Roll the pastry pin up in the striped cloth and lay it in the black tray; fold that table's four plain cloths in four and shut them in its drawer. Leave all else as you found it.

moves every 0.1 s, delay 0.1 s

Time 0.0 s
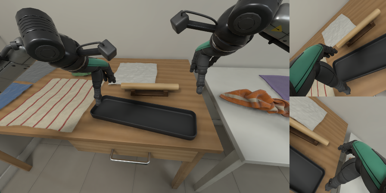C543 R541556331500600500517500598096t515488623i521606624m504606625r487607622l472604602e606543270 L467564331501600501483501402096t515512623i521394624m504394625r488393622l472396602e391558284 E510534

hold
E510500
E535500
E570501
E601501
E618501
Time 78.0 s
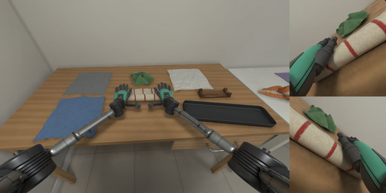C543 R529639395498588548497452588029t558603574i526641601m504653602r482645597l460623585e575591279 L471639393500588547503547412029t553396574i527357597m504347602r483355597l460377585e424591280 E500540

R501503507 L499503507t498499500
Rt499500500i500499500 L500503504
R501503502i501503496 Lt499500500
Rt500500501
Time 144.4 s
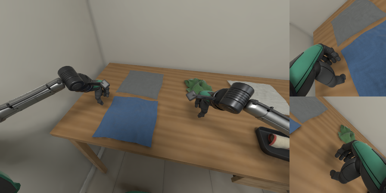C545 R555604335501600504518496598040t515520624i521575625m504575626r487576622l473578609e612573255 L450606357500600501483501402040t515480624i521426625m504424625r487424622l472422609e385564272 E507541

R450507509 L501507497500501500500t500501500
R451507509499501500500 L501508497500501500500
R452507509498501500500 L501508497500501500500
R453509509 L501510497500501500500
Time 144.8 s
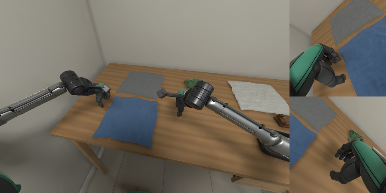C545 R534607339501600501519499598041t515519624i521575625m504575626r487576622l473578609e596580268 L451610355500600501481501402041t515481624i521425625m504425625r488424622l472422609e385565271 E507541

R458515506e467508519 L501513498
R463520504e473507513 L501516499
R471521502 L501516499
R477518502500501501500 L501513500
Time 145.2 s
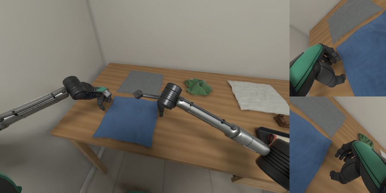C545 R517614342501600500519500598041t515519624i521575625m504575626r487576622l473578609e584584275 L451616355500600501480501402041t515481624i521425625m504425625r488424622l472422609e385567270 E507541

R483513501 L500510500
R487510500 L499507500
L500504500
R498502500
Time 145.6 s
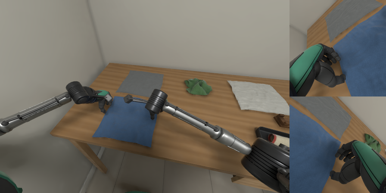C545 R510620342500600500520500598041t515519624i521575625m504575626r487576622l473578609e579585275 L451620355500600501480501402041t515481624i521425625m504425625r488424622l472422609e386568270 E507541

hold
hold
R500505499 L500505499
R500512499 L500511499
